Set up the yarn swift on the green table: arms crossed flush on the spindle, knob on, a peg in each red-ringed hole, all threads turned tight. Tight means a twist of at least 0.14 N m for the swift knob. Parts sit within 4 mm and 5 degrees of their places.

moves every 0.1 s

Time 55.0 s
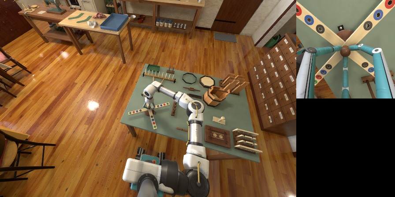C559 R499748373500600500593500536024t500481698i515509698m484509698e571658324

R499499500501566500500
R499500500500566500500
R499500500500565500500m520490493
R499500501500565500500
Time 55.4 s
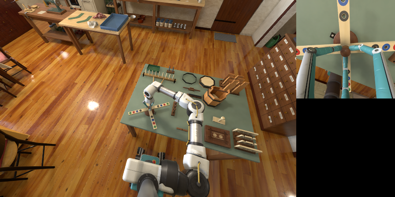C559 R499749373500600500592500461024t500482698i515509698m484509698e571657324

R499499501501566500500
R499499501501566500500
R499500500501566500500e500496500
R500500500500566500500
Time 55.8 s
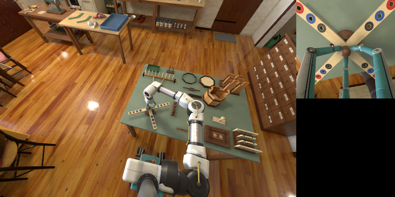C559 R499749373500600501547501412024t500482698i515510698m484510698e571657324

R500500500500566500500
R500500500500566500500
R500500500500566500500
R499500500500566500500
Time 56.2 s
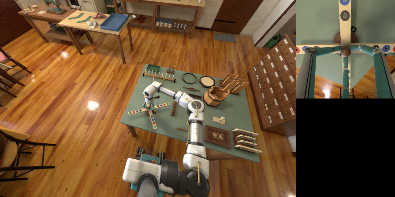C559 R500749373500600500472500404024t500482698i516509698m484510698e571656324

R499500500500566500500
R499499500500565500500
R500499500500565500500i480488492m518488493
R500500499500564500500
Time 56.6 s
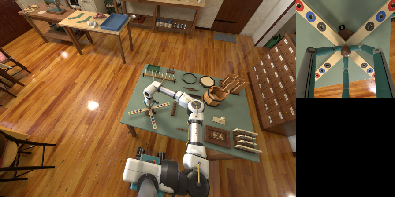C559 R500749373500600500409500458024t500482698i516509698m485510698e571655324

R500500499500555499500e499496500
R500500499500543499500
R499500500500526499500
R500499500500513500500
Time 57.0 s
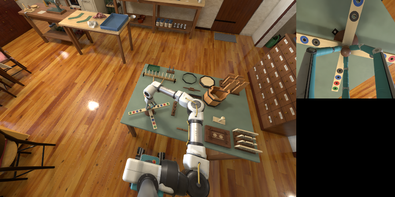C559 R500748373500600500400500505024t500482698i517509698m485510698e571654324

hold
R500500499t500512497i479490492m517488493
hold
hold
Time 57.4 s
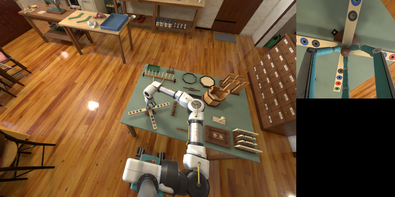C559 R500748373500600500400500507024t500482698i516509698m485509698e571654324

R500500500500497499500t500506499i490494497m509494497
R500500500500492499500t500500499i500499500m501500500
R500500499500473500500t500499500i501500500m500501500
R499500499500453500500t500498500i501500500m499501500
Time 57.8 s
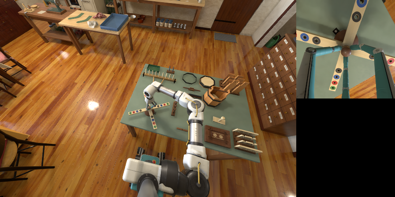C559 R500749373500600500401500490027t500481698i518511699m483510699e571654324

R499499499500438500500t500498500i501500500m498501500
R498498499500432500500t500498500i501500500m499501500
R498498499500431500500
R499499499500431500500t500499500m499501500
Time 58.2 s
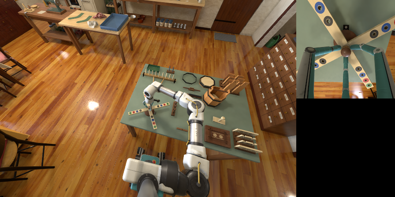C559 R500748373500600500429500429030t500479698i519511699m482511699e571655324

R499499499501431500500t500498500i501501500m498501500
R499499499501430500500
R499499499501430500500t500498501i501501500
R499499499500430499500i501501500m499500500
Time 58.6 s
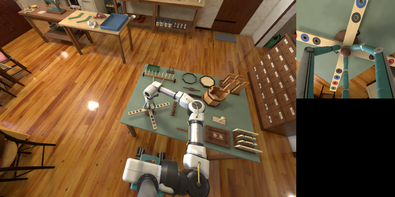C559 R500748373499600501513501401034t500476699i520512699m480512699e572656324

R499499499500431499500t500499501
R499499499500431499500t500499500
R499499499500430500500i501500500
R499499500500430500500e500500500
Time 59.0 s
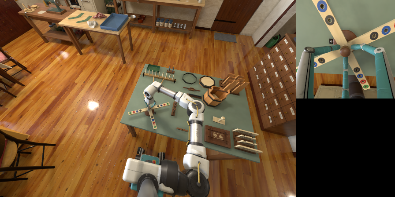C559 R500748373500600500581500442036t500475699i521512699m479512699e572657323

R499499500500430500500
R498499500500431500500
R498499499500431500500
R499499499500430500500
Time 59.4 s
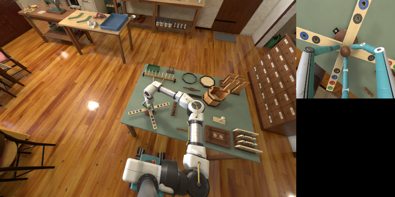C559 R499748373500600500600500509036t500475699i522512699m479512699e572657324

R499499499500430500500
R499499499500430500500
R499499499500431500500
R499499500500431500500
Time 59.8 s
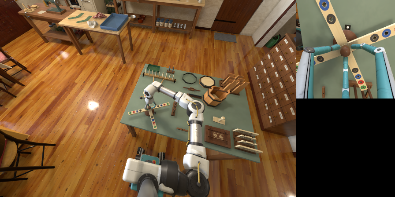C559 R499748373500600499553501585036t500475699i522512699m479512699e572658323

R499499500500430500500
R499499499500432500500
R499499499500442500500
R499499499500455500500
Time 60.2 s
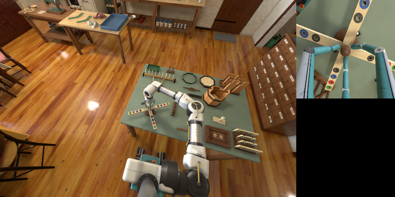C559 R500748373500600499482501598036t500475699i522512699m479512699e572658323

R499499499500472500500
hold
hold
hold
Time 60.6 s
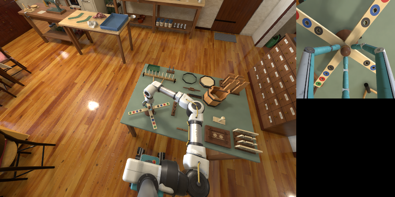C559 R500748373500600499464501593036t500475699i522512699m479512699e572658323

hold
R499499499501502499500t500504500i496498500m503498500
R499499499501503499500
R498499499500505500500t500504500
R498499499500506500500t500504500i496498500m503498500
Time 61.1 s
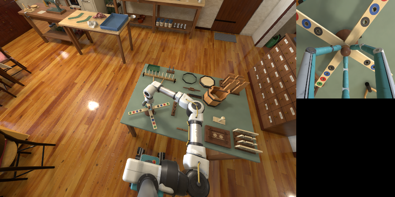C559 R500748373500600500467500594029t500479699i519511699m482510699e572658324

R499499499500509500500t500499500
R499499499500515500500t500499500i500501500m503498501
R499499500500533500500t500504499i496498499m503498499e499497500
R499499500500551500500t500511497i488493496m511494496
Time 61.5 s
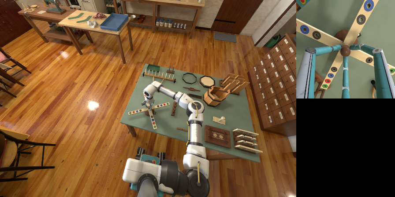C559 R499748373500600500479500598028t500478699i518510700m483510700e571658323

R499499499500563499500t500513496i485491494m514492494
R499499499500568499500i485493495m512492495
R499499499500570499500
R499499500500570500500m512491495
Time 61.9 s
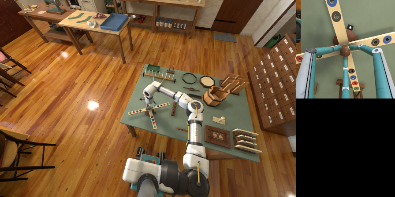C559 R500749373501600499557501582024t500481699i516509699m485509699e571658324

R499499500500570500500t500512497i485492495m513491495
R499499500500570500500
R499499500500570499500t500513496i484491494m515491494
R498499500500570499500t500515495i483490493m518490493
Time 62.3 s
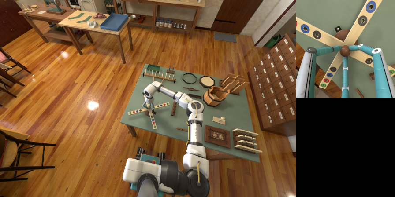C559 R500749373500600498599501514024t500481699i515509699m484509699e571658324

R498499500500570499500t500516495i481489493m519489493
R499499500500571499500m519488492e500496500
R499498500500571499500
R499498500500570499500i481488492
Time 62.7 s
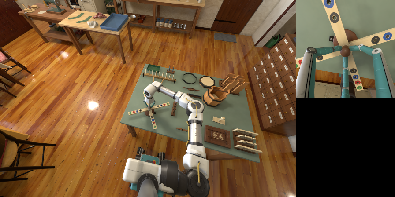C559 R499749373500600498577499437023t500482698i515510699m484509699e571657324

R499499500501570499500
R499499500501570499500
R499499500501570499500
R499499500500570500500
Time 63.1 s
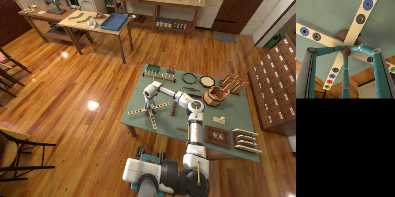C559 R499749373500600499507499400023t500482698i515510699m485510699e571656324

R499499500500570500500
R500499500500571500500
R499498500500571499500
R499499500500571499500e499495500
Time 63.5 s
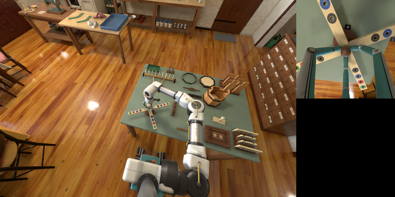C559 R499749373499600500431499427023t500482698i516510699m485510699e571656324

R499499500500570499500
R499499500500568500500
R499498500500559500500t500514496i479489492
R499499500500546500500
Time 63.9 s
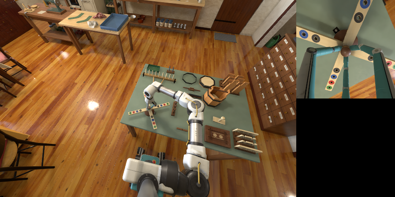C559 R499749373499600500400499498023t500482698i516510699m485510698e571654324

R499499499500528499500
hold
hold
R500499500500501500500
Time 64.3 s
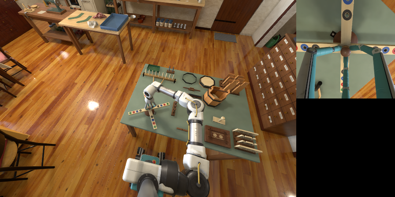C559 R499749373500600500402500522023t500482699i516510699m485509698e570654324

hold
hold
R499498499500498500500t500507498i489495496m509494497
R499498499500492500500t500499500i499500500m500500501
R499499499501474500500i501500500m499500500
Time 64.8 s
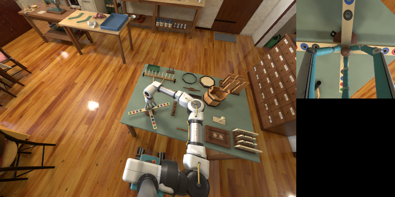C559 R499749373500600500401500517026t500480699i517511699m484510699e571654324

R499499499501455500500t500498500i501500500m499501500
R499499499500441500500t500498500i502500500m499501499
R499499499500436500500t500498500i502500500m498502500
R499499499500434500500t500498500
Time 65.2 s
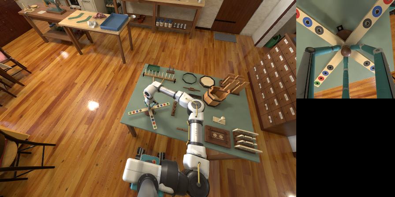C559 R500749373499600500412499453031t500478699i519512700m482511699e571655324

R499499499500434500500i502501500m498501500
R499499499500434500500t500498500m498501500
R499499500500434500500m498501500
R499499500500434500500i501500500
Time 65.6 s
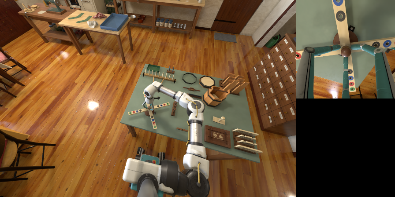C559 R500749373499600499470499405035t500476699i521512700m480512699e571656324

R499499499500434500500t500499501m498500501
R499499499501433500500
R498499499501433500500m499500500e500500500
R499499499500434500500
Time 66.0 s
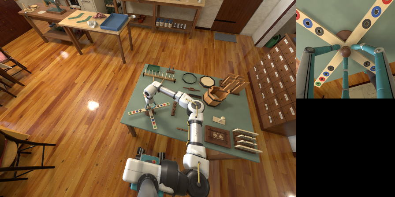C559 R500749373500600500537500407037t500475700i521512700m478512700e571657324

R499499499500434500500
R499499499500434500500
R499499499500434500500
R499499499500434500500
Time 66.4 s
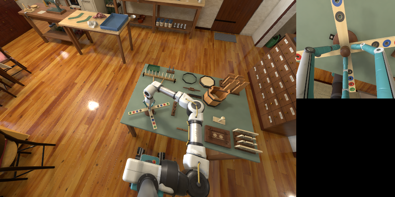C559 R500749373500600499591500459037t500475700i521512700m478512699e571657324

R499499499500434500500
R498499499500433500500
R499499499500433500500
R499499499500433500500
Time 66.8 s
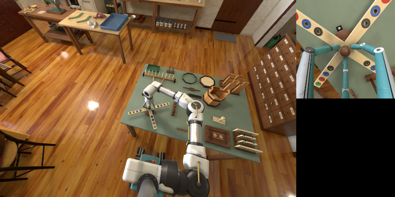C559 R499749373500600500590500545037t500475700i521512700m478512699e571657324

R499499500500434500500
R499499500500434500500
R499499499500434500500
R499499499500434500500
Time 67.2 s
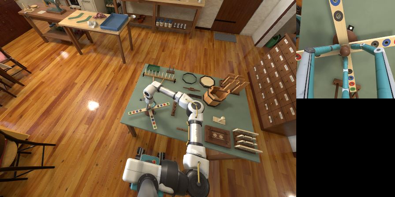C559 R499749373500600500542500591037t500475700i521512700m478512699e571658324

R499499499500436500500
R499499499500445500500
R499499499500456500500e500498500
R499499499500473500500
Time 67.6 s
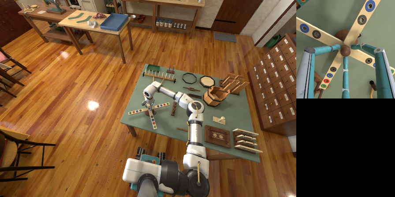C559 R500749373500600500472500596037t500475700i521512700m478512699e572658323

hold
hold
hold
hold
R499498499500502500500t500506500i495497500m504498500
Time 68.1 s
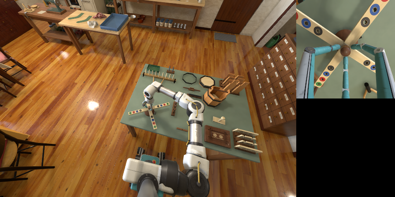C559 R500749373500600500465500594037t500475700i521512700m478512699e572658323

R499498499500503500500
R499499499500505500500t500506500
R499499499500506500500t500501500i495497500m504498501
R499499500500509500500i500500499m504498500
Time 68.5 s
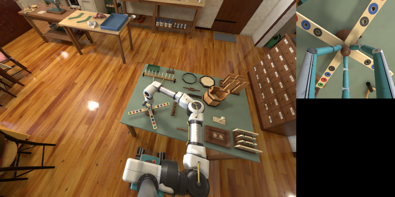C559 R499749373500600500470500595027t500480700i517510700m483510699e572658324

R499499500500515500500m504497500
R499499499500533500500t500505498i495498498
R499499499500551500500t500511496i486493496m509494496
R498499499500563500500t500515495i482490494m514491494
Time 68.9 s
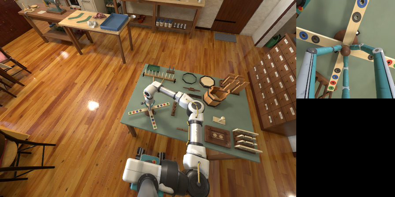C559 R499749373500600500502500600025t500480699i517510699m485509700e572658323

R499499499500568500500i483490495
R499499499500570500500i484490495
R499499500500570500500
R499499500500570500500
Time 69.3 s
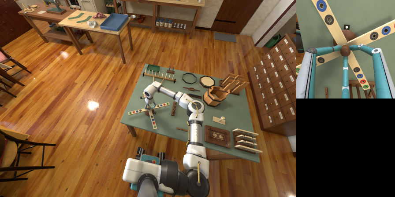C559 R500749373500600500573500568024t500481699i516509699m485509699e572658324

R498499500500570500500
R499499500500570500500t500515496i484489494m517490494
R499499500500571500500t500516495i482488493m520489492e500497500
R499499500500571500500t500518494i480486492m522488491
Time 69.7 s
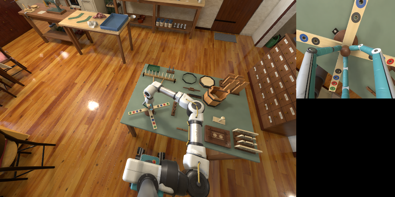C559 R499749373499600500600501493024t500481699i515509699m484509699e572658324

R499499500500571500500
R499499500500570500500
R499499500500570500500t500517495
R499499500500570500500
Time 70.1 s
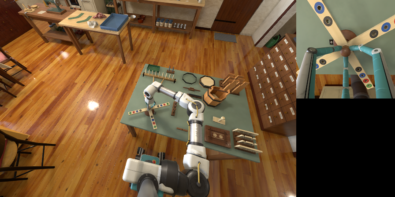C559 R499749373499600500562500422023t500482699i515510699m485510699e572657324

R499499500500570500500
R499499500500570500500
R499499500500570500500
R499499500500570500500e498496501
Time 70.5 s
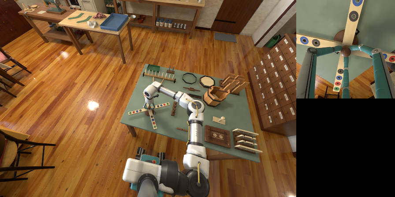C559 R499749373499600500485500401023t500482699i516510700m485510699e572656324

R499499500500570500500t500516495m521485491
R499499500500571500500
R499499500500571499500
R500499500500570499500
